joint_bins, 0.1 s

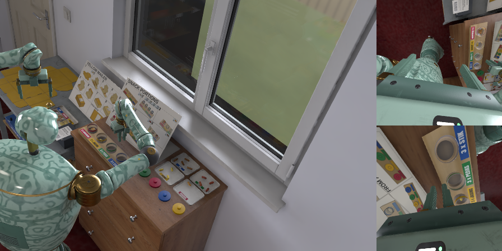R joints 97 32 -76 88 -138 129 137, 531 -162 1052, 0 1 -100, -80 60 1, 15. L joints 159 37 -102 96 -92 140 -133, 339 175 1331, 0 0 -100, 61 -79 0, 110. Torso joints 313. Base. Camera -742 -743 2404, 74 15 -65, 32 -93 16

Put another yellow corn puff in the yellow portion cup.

128 143 128 133 129 127 125 35 128 128 128 128 128 128 128 255 128 128 128 128
